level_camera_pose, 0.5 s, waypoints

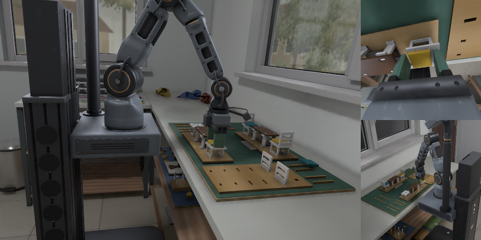R 142 292 844, -1 100 0, 22 0 -98, 54. Base. Camera 372, 2 26 97, 100 -6 0
R535573461499600500522500402054 B500500500

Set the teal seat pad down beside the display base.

R543562461500600500522500402058
